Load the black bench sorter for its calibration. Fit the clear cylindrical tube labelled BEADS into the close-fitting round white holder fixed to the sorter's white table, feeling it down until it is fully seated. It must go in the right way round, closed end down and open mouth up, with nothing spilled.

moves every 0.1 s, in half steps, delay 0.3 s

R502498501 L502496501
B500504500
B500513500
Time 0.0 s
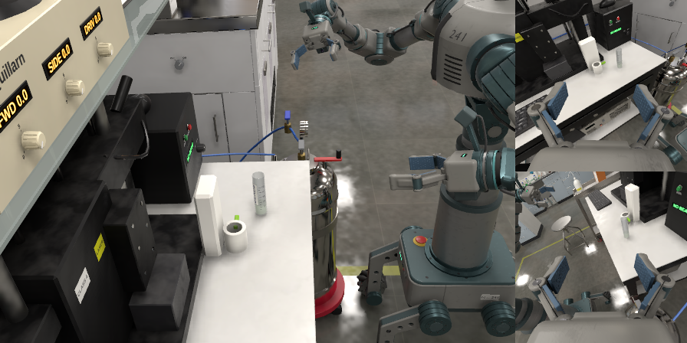C535 R524637563480530407409530530096e586667653 L551635433416530545552523582096e659666422

B500526500
B500538500
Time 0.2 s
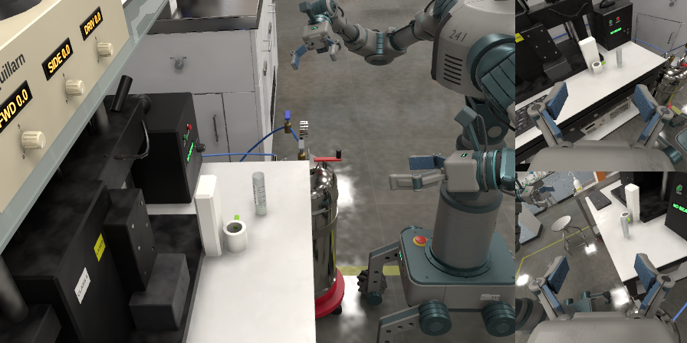C535 R524637563480530407409530530096e586667652 L551634433416530545552524582096e659666421

L501506484 B500548500
B500556500
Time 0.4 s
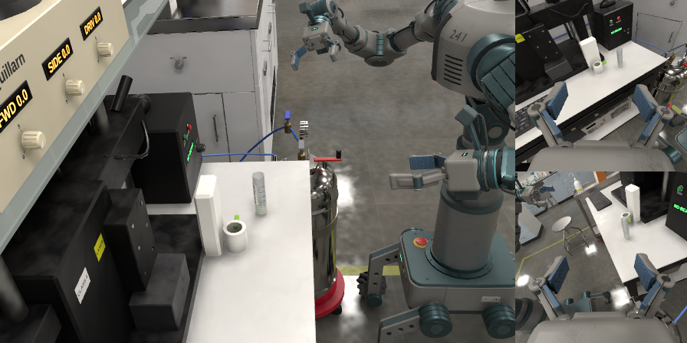C535 R524637560480529407409531529096e586667647 L551633430416530545552524582096e659666416

B500561500
B500563500
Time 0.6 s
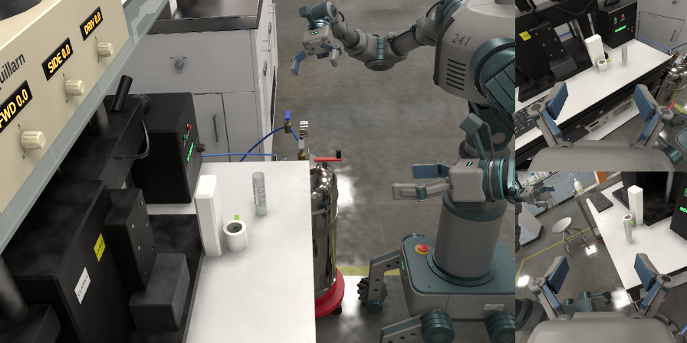C535 R523637552480530407409531529096e585667642 L550634422416530545552524582096e658666412

B500562500
B500558500
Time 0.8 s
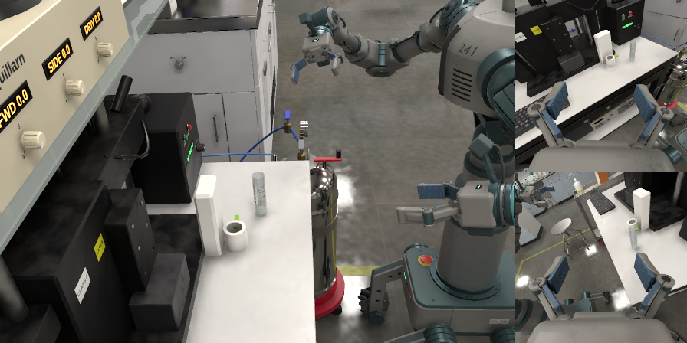C535 R522637534480530407409530529096e583666623 L549635404416530545552523582096e657667393

B500552500
B500544500
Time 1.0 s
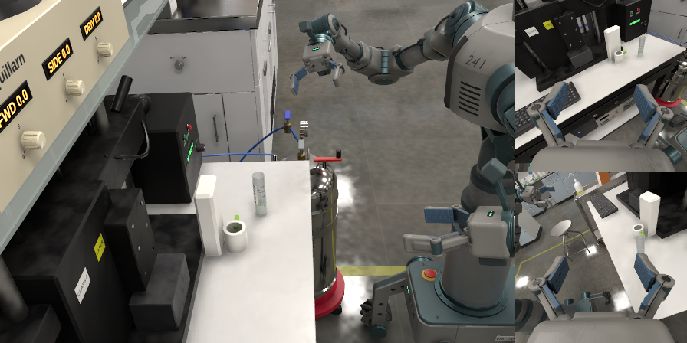C535 R521637519480530407409530530096e583666609 L548635389416530545552523582096e656667379

R503498509 B500534500
B500522500
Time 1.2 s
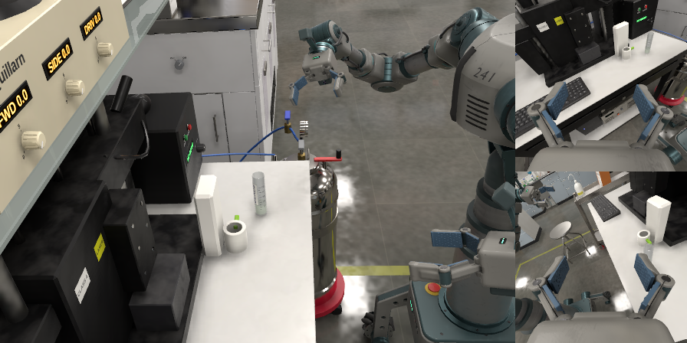C535 R520637507480531407409530530096e583667598 L547635377416530545552523582096e655666367

B500510500
hold
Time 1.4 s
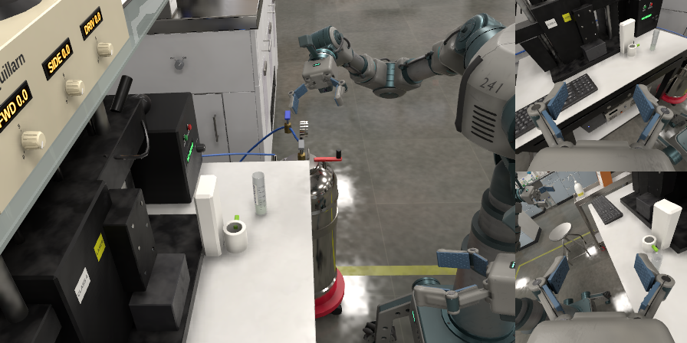C535 R519637501480531407409530530096e582667593 L547635370416530545552523582096e655666363

hold
hold
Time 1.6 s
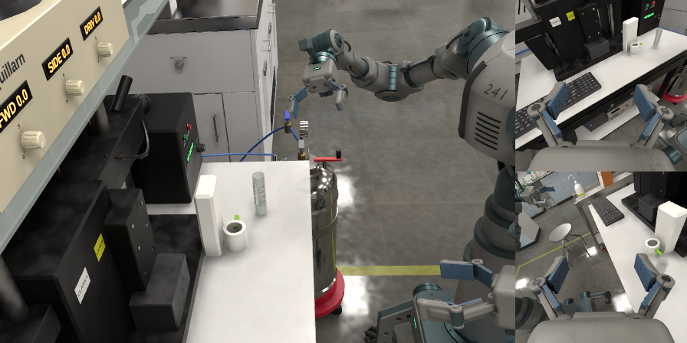C535 R519637497480531407409530530096e583667588 L547635367416530545552523582096e655666356

hold
hold
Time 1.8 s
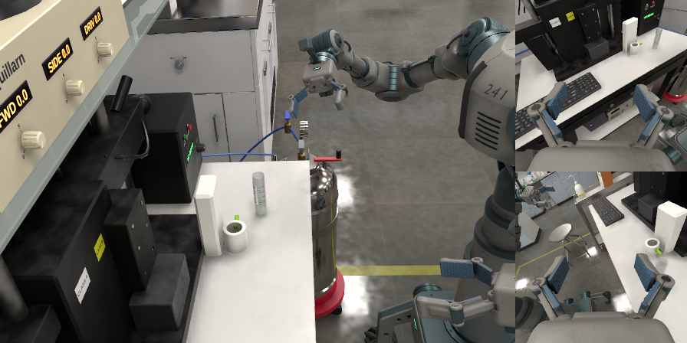C535 R519637498480530407409530530096e583667588 L547635368416530545552523582096e655666357

hold
hold
